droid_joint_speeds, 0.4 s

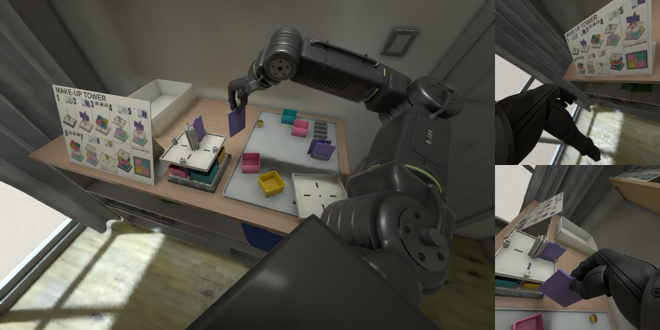R joints 114 81 -95 122 79 -65 36, 487 -300 262, 13 6 -99, 98 16 14, 0, tips 13 35 104, 21 44 106, 5 45 105, -9 36 47, -18 35 43. L joints -24 127 29 118 89 -50 57, 504 264 248, 0 0 -100, -100 0 0, 81, tips 13 10 103, 18 -89 104, 3 -90 105, -11 -90 102, -24 -88 86. Torso joints 700. Base. Head -38 49. Camera 114 -49 527, 52 -40 -75, -61 -79 0

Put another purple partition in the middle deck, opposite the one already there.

[0.02, -0.58, 0.07, -0.26, 0.40, 0.15, -0.35, 1.00, 0.000, 0.000, 0.000, 0.000, 0.000, 0.000, 0.000, 0.000, 0.000, 0.000, 0.000, 0.000, 0.000, 0.000, 0.000, 0.00, 0.00, 0.00, 0.00, -0.01, 0.00, 0.00, 0.00, 0.000, 0.000, 0.000, 0.000, 0.000, 0.000, 0.000, 0.000, 0.000, 0.000, 0.000, 0.000, 0.000, 0.000, 0.000, 0.002, 0.000, 0.000, 0.000, 0.00, 0.00]
